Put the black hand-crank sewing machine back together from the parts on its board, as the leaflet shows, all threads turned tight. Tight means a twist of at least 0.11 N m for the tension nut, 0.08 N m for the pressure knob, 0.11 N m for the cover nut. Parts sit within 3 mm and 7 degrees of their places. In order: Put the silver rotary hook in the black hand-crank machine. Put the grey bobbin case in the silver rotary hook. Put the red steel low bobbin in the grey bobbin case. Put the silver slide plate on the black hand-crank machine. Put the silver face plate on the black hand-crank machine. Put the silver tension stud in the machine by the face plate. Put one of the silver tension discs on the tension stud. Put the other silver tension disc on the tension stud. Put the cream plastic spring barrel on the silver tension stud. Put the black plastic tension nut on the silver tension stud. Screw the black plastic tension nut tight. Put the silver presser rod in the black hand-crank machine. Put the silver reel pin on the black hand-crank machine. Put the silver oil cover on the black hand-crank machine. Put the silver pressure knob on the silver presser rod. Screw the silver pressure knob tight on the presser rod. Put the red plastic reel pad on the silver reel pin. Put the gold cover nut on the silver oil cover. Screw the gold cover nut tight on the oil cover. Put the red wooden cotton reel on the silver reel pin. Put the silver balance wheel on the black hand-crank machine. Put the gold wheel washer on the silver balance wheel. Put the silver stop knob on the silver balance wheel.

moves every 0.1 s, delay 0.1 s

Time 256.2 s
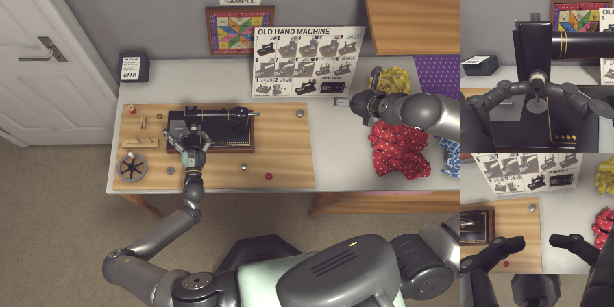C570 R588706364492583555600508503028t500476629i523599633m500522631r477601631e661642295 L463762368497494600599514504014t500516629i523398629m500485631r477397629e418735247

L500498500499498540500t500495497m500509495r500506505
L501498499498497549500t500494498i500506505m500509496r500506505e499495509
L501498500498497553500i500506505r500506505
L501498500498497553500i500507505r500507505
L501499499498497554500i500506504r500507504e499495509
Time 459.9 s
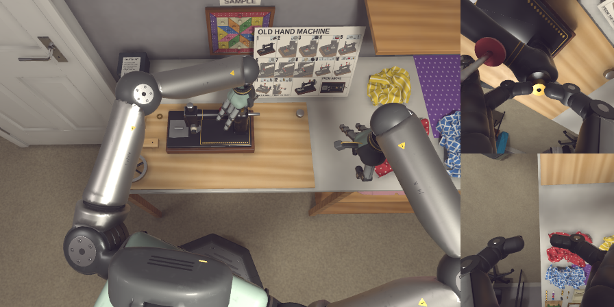C570 R585706316500600499495501600031t500475629i523602629m500523631r477603629e589624241 L507743379501600500581499559012t500517629i523416643m500488630r477417643e446649337

hold
L498499500500499500500t500495498i500496498m500507497r500501500
L498499500500496500500t500498499i500499499m500503499r500499500
L498499499500492500500t500501500i500501500m500499500
L498500499500484500500i500501501
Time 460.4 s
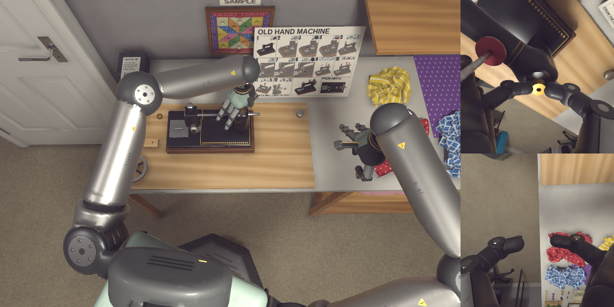C570 R585706316500600499495501600031t500475629i523602629m500523631r477603629e589624241 L507743379501600500579500561012t500518629i523415642m500488631r477417643e447649337

L498500499500475500500t500501500
L499499499500462500500t500501500m500499500
L499499499500453500500t500503500i500498499m500496500r500497498
L500499498500449500500i500497498m500496500
L500499499500449500500m500496500e504509502
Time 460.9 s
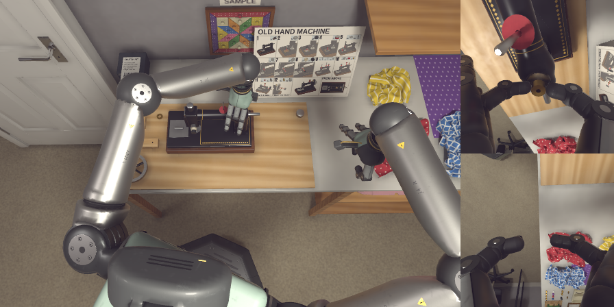C570 R585706316500600499495501600031t500475629i523602629m500523631r477603629e589624241 L507743379501600500527500596018t500520629i523414642m500484631r477416643e445653339

L500500499499448501500t500499500i500493495m500498500r500492495e506502498
L500499499499449501500i500488491r500491494e507501498
L500499499500449500500i500489492r500492494e505501499
L500500499500448500500r500495496e504503500
L499499499499449500500i500489491r500496496e505503500
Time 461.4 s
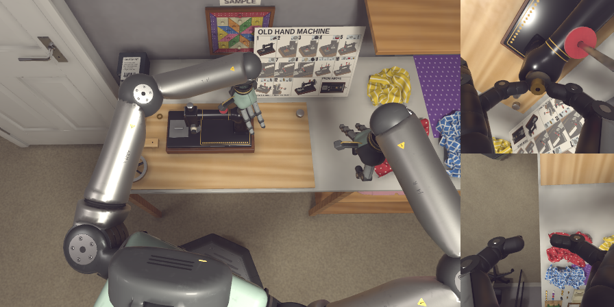C570 R585706316500600499495501600031t500475629i523602629m500523631r477603629e589625241 L508744379501600500436501577021t500520629i523407637m500482631r477407637e446655339

L499499500499452500500r500494496e505504500
L499499500500470500500i500493494
L499499499500489500500i500497497
Lr500493494
Li500499499
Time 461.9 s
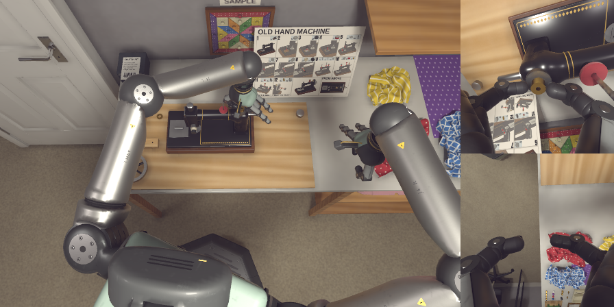C570 R585706316500600499495501600031t500475629i523602629m500523631r477603629e589625241 L508743379501600500405501530020t500520629i523398630m500482631r477402633e446656339

L499499499500501500500t500498500m500502500
L499499499500504500500t500495500m500505500r500499499
L499500498500507500500m500505500
L499500498501510500500t500501500m500505500
L499499498501514500500t500501499m500501499
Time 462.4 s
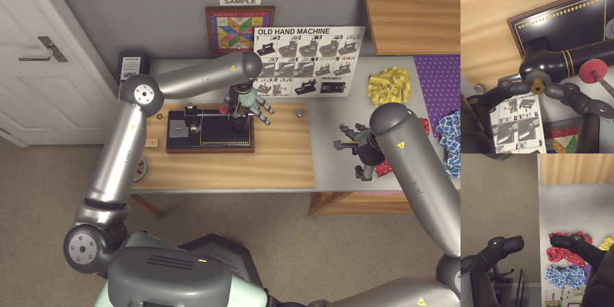C570 R585706316500600499495501600031t500475629i523602629m500523631r477603629e589625241 L508743379501600500407501537014t500517629i523397629m500485631r477398630e446656339

L499499498500522500500t500498498i500502502m500504497r500502501
L498500498500530500500t500494497i500506505m500507495r500505505e505493496
L498499498500538499500m500507497r500506505
L497499498500544499500i500506505m500507497r500506505
L498499499500546499500i500506505m500507497r500506505
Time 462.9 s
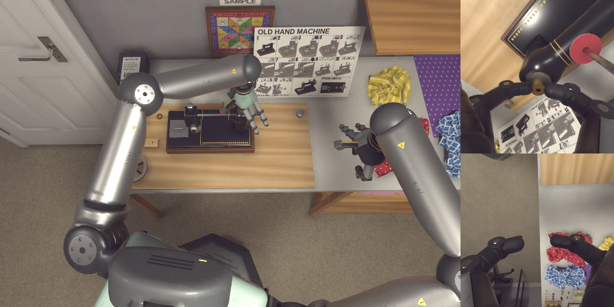C570 R585706316500600499495501600031t500475629i523602629m500523631r477603629e589625241 L508744379501600500440501580012t500517628i523402633m500487630r477403633e447652338

L498499499501548499500t500495497i500506505m500508496r500507505e503500499
L498499499501547499500t500494497i500507505m500509496r500507505e502503501
L497499499501548500500e502503501
L497499499501548500500r500505503
L497499499500547499500t500493497i500502501m500509496e503502500
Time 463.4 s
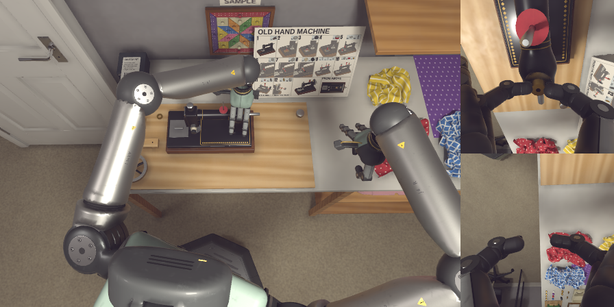C570 R585706316500600499495501600031t500475629i523602629m500523631r477603629e589624241 L508744379501600500524500597012t500517628i523411640m500487630r477411640e447650337

L498499499500548499500i500503501r500504502e502505501
L497499499501544499500i500503502r500504502
L498499499501527500500i500504502r500504502
L498499499i500505502r500504502
L498499499500501500500i500502501
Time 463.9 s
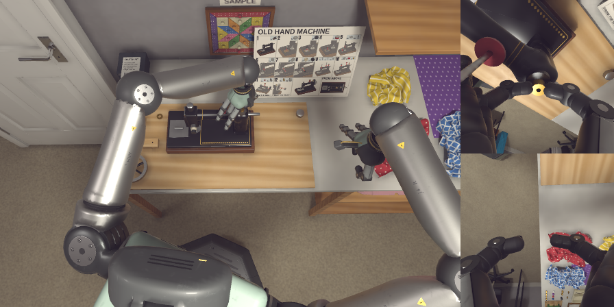C570 R585706316500600499495501600031t500475629i523602629m500523631r477603629e589625241 L507743379501600500581500559012t500517629i523417643m500488630r477418643e447649336

Li500503501r500503501
Lt500495498i500503501m500507497
L498499499500497500500t500498499i500502501m500502499r500499500
L498499499500492500500t500501500i500499499m500499500r500498499
L498499499500484500500i500498499
L498499499500475500500t500501500m500499500
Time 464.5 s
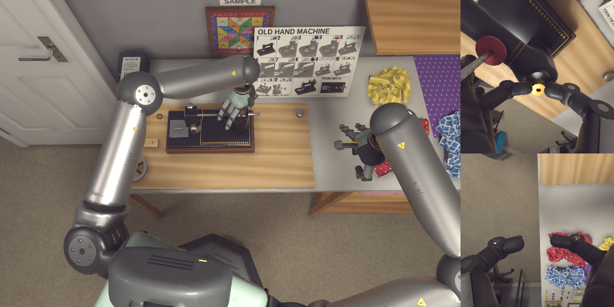C570 R585706316500600499495501600031t500475629i523602629m500523631r477603629e589625241 L507743379500600500578500563013t500518629i523419644m500487630r477419644e447649337

L499500499500463500500
L499500499500454500500t500503499m500497499
L499499499500449500500
L500499499500449500500e503508502
L500499499500448500500t500499500i500492496m500498500r500492496
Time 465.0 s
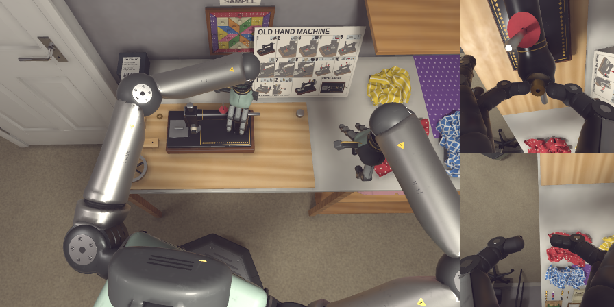C570 R585706316500600499495501600031t500475629i523602629m500523631r477603629e589625241 L507743379501600500517500598019t500520629i523418643m500484630r477419644e445654339

L500499498499448501500i500486492m500499501r500486491e505503499
L500500499499448500500i500485490m500499501r500485491e507499498
L500499500500448500500i500489492r500488491e506501499
L499499499500449501500i500492494r500491493e505503499
L499499499499452501500i500495495e505503499
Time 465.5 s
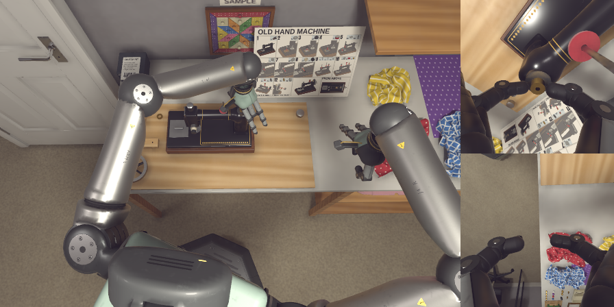C570 R585706316500600499495501600031t500475629i523602629m500523631r477603629e589625241 L508743379501600500422501563020t500520629i523402633m500482631r477402633e446655339

L499499499500470500500
L499500499500489500500i500497497r500498498
Li500498498
hold
L499499499500501500500t500499500i500496496m500502500
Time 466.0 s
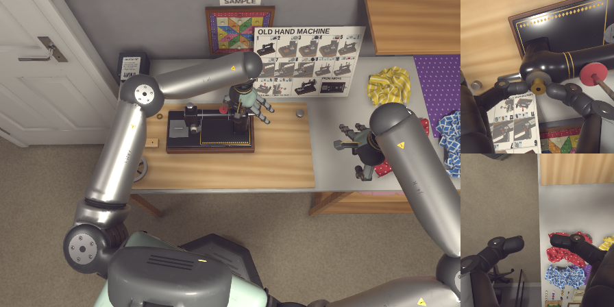C570 R585706316500600499495501600031t500475629i523602629m500523631r477603629e589625241 L508744379501600500405501530020t500520628i523401633m500482631r477398629e447656339

L499499499500504499500t500495500m500505500
L498499499500507499500
L498499499500510500500t500501500i500495496m500505500
L499499498500514500500t500501500m500501500
L499499498501522500500t500498499i500497497m500505497r500502502
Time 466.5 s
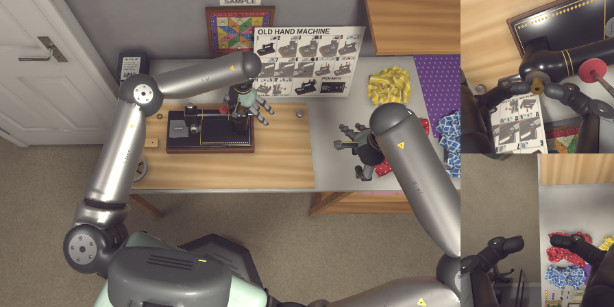C570 R585706316500600499495501600031t500475629i523602629m500523631r477603629e589625241 L508743379501600500408501539014t500517629i523401633m500485631r477397629e446655339

L498500498501530500500t500494497i500502501m500508495r500505504e504493496
L498500498500539499500t500493496i500506505m500510494r500506505
L498499498500545499500t500494497i500506505m500509495r500506505
L498499498500546499500t500493497i500505503m500509495r500506505
L497498498501547500500i500504503r500507505e503500499
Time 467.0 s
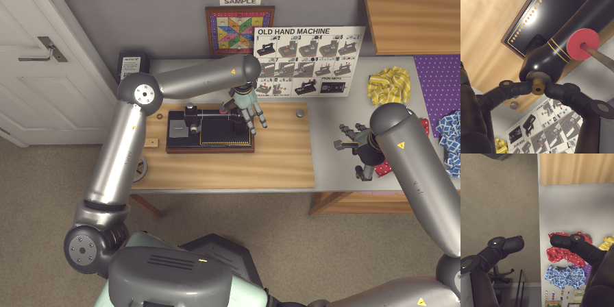C570 R585706316500600499495501600031t500475629i523602629m500523631r477603629e589625241 L508744379501600500447501585013t500517628i523406636m500487630r477403633e447651337

L497498498501548500500i500503502r500507505
L497499499500548499500t500494497i500505503r500507504e502503501
L497499499500548499500i500503502r500507504e501505502
L497499499501547499500i500503502r500507504
L497499499501547499500i500503501m500509496r500507504e502502500
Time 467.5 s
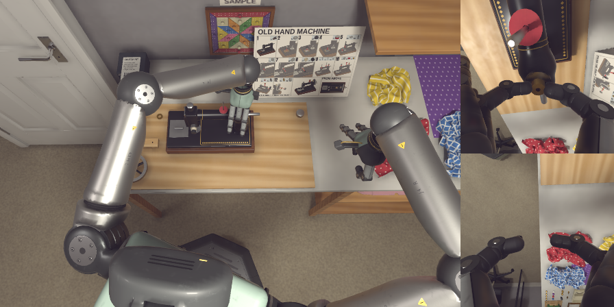C570 R585706316500600499495501600031t500475629i523602629m500523631r477603629e589624241 L508744379501600499533500594012t500517629i523413641m500487630r477413640e447650337

L497499500501545500500i500501501r500507503
L497499500500528500500i500501500r500505502
Li500502501r500503501
Li500499499
hold
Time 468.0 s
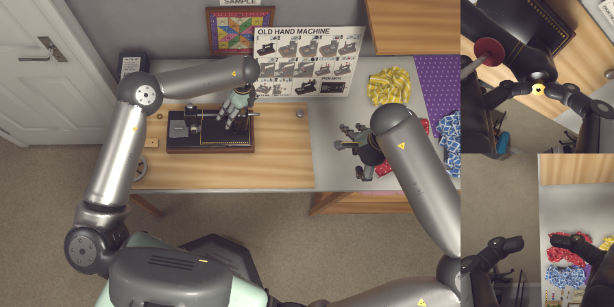C570 R585706316500600499495501600031t500475629i523602629m500523631r477603629e589625241 L508744379501600500581500559012t500517629i523416643m500487630r477422645e447649336

Lt500495498i500495497m500507497
L497499499500496499500t500498499i500499499m500502499
L497499499500492500500t500501500i500501501m500499500
L497499499500484500500
L498499499500475500500t500501500m500499500
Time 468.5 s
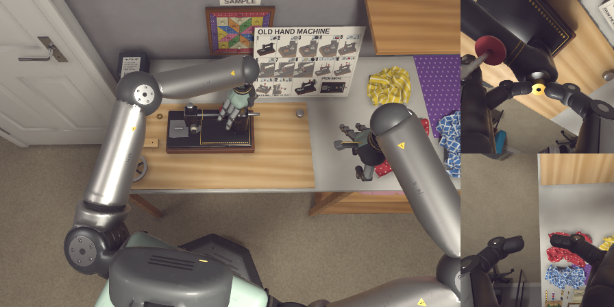C570 R585706316500600499495501600031t500475629i523602629m500523631r477603629e589625241 L507743379501600499578500563014t500518629i523419645m500487631r477422645e447649337

L499499499500463500500m500499500
L499499499500453500500t500502500i500494497m500496500r500494497
L499499499500448501500
L500500499500448501500t500502500e504509502
L501499499500448500500t500501500i500493495r500490495e505506501
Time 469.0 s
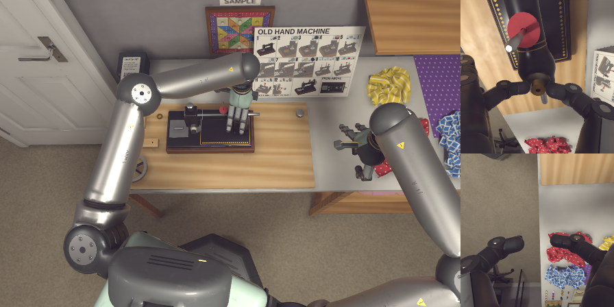C570 R585706316500600499495501600031t500475629i523602629m500523631r477603629e589625241 L507743379501600500518500598019t500520629i523415643m500483631r477418643e445654339

L500499498499448500500t500499500i500491494r500486492e505501499
L499499499499448500500t500499500i500486490r500486491e505499498
L500498500500448500500i500489492r500491493
L500500499500447501500i500494495r500495495e505503499
L499500500499451501500i500496496r500496496
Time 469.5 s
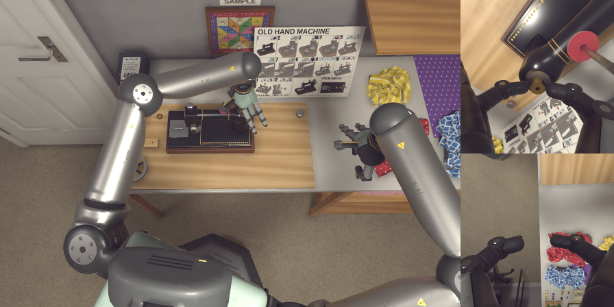C570 R585706316500600499495501600031t500475629i523602629m500523631r477603629e589625241 L508743379501600500429501570020t500520629i523404635m500482631r477402633e446655339

L499498500500470500500i500495495e504501499
L499500499500489500500r500498498
Li500496497
Lr500495496
L498499498500501499500t500498500m500502500
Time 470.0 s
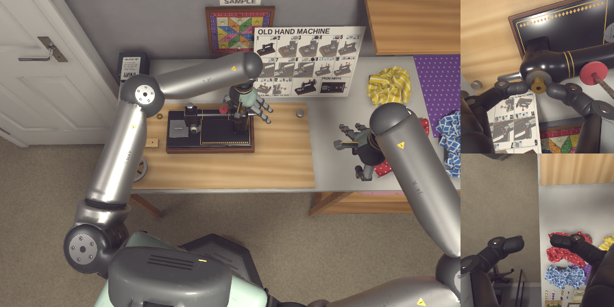C570 R585706316500600499495501600031t500475629i523602629m500523631r477603629e589625241 L508743379501600500405501530020t500520629i523398629m500482631r477403634e447655339

L498499498500504499500t500495500m500505500
L498499498500507500500
L499500498500510500500t500501500m500505500
L499500498500514500500t500500499m500502499
L499500498500522500500t500497497i500503502m500506496r500501501
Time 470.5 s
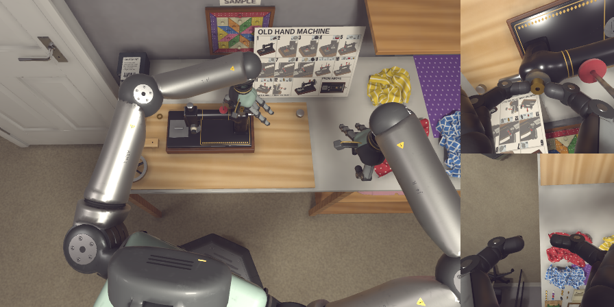C570 R585706316500600499495501600031t500475629i523602629m500523631r477603629e589625241 L508743379501600500408501539015t500518629i523397629m500485631r477399630e446655339

L499499499501530500500t500494496i500506505m500509494r500505504
L498499499501539499500t500494497i500506505r500508506
L498498498500544499500t500493497i500506505m500508496r500507506
L498498498500546500500i500506505r500506505
L498498498501548500500i500507505r500507504e503498498
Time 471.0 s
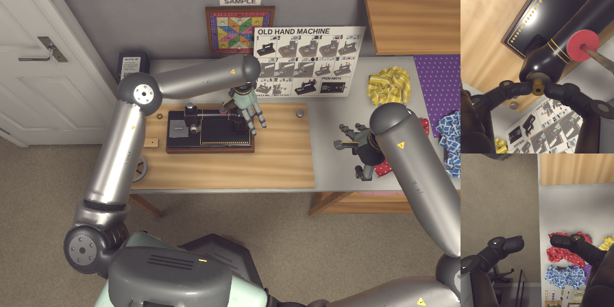C570 R585706316500600499495501600031t500475629i523602629m500523631r477603629e589625241 L508744379501600500447501585012t500517628i523403634m500487629r477405636e447651338

L498499498501548499500i500507505
L497499498500548499500t500494497r500503502e501502501
L497498498500547500500i500505503
L497499499500548499500e503502500
L498499499501547499500e501506502
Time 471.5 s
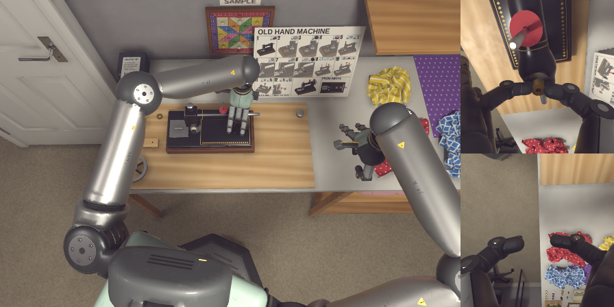C570 R585706316500600499495501600031t500475629i523602629m500523631r477603629e589624241 L507744379501600500533500594012t500517628i523412641m500487630r477415642e447649337

L497499499501544499500i500502501m500508496
L497499499500528500500
L498499498500510500500i500503501
hold
Li500503501
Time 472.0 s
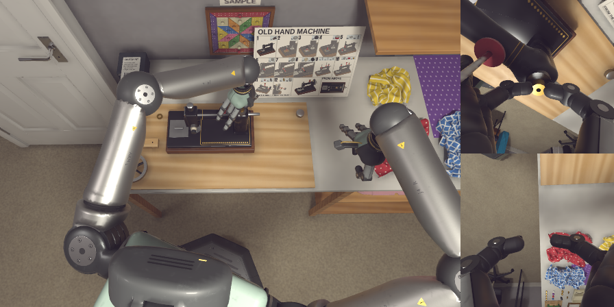C570 R585706316500600499495501600031t500475629i523602629m500523631r477603629e589625241 L507744379501600499581500559012t500517628i523416643m500488630r477414642e447649337

Lt500495498i500502501m500506497r500498499
L497499499500496500500t500498499i500499500m500502499r500499500
L497499499500492500500t500501500m500499500
L498499498500484500500
L498499498500475500500t500501500m500499500
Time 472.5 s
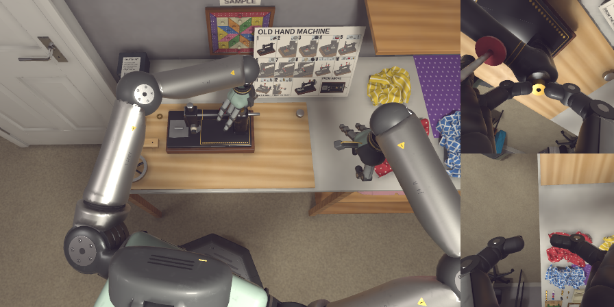C570 R585706316500600499495501600031t500475629i523602629m500523631r477603629e589625241 L507743379501600499578500563013t500518629i523417643m500487630r477413642e447649337

L498499499500463500500m500499500
L499499499500453501500t500502499i500499499m500497500r500498499
L499499499500449501500
L500500498500448500500e503508502
L500500499500448500500i500496498r500496498
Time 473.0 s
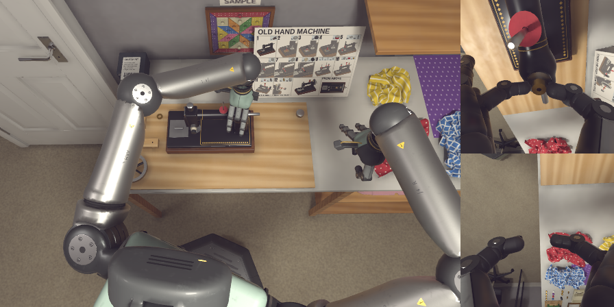C570 R585706316500600499495501600031t500475629i523602629m500523631r477603629e589625241 L507743379501600500518500598019t500520629i523417643m500484630r477413642e445654339

L500499499499448500500t500499500i500489493m500499500r500492494e506504500
L500499500499447500500i500487491r500494495e506501499
L500498500500449501500t500499501i500488491r500490492e506499498
L499500499500449501500i500491493r500490492e505502499
L499500499500452500500i500494495m500499500r500492493e504501499
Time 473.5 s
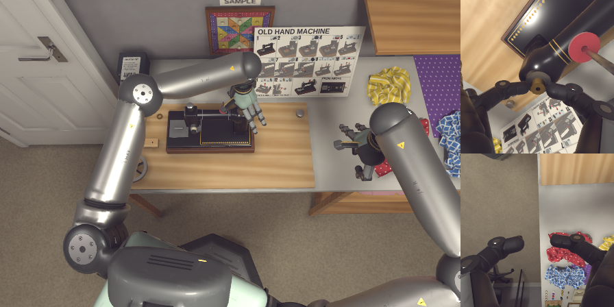C570 R585706316500600499495501600031t500475629i523602629m500523631r477603629e589624241 L508743379501600500428501570020t500520628i523404635m500483630r477409639e446655339

L499499500500470500500i500496497r500495496
Lr500496496
hold
hold
L499500498500503500500t500496500m500503500r500493494
